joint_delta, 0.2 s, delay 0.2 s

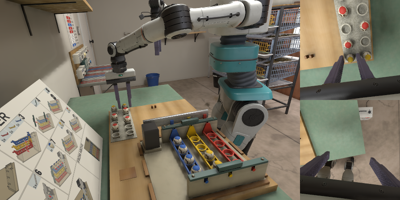R joints 95 28 -79 101 -83 102 -106, 430 -95 247, 0 0 -100, 0 -100 0, 128. L joints 89 32 -108 67 -83 73 -36, 571 248 53, 0 0 -100, 94 35 0, 39. Torso joints 385. Base. Camera 323 987 396, 15 -91 -39, -99 -13 -7

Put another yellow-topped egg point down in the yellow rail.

L500500500500500499500483 B500500500
